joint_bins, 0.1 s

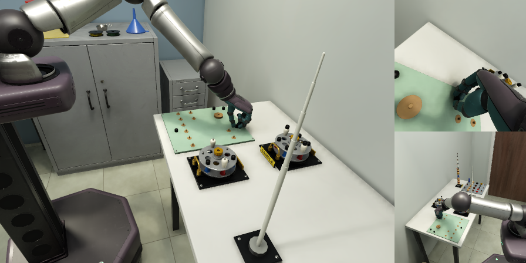R joints -12 73 -49 84 108 28 -69, 652 -199 15, 0 0 -100, 92 -40 0, 6, tips 15 34 125, 24 55 126, 6 55 126, -10 40 66, -21 39 59. Torso joints 662. Base. Camera 151 -760 486, 42 71 -57, 87 -48 4

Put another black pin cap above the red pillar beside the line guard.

127 123 126 130 122 130 130 0 128 128 128 127 127 128 128 127 128 128 128 128 128 128 128 128 128 128 128
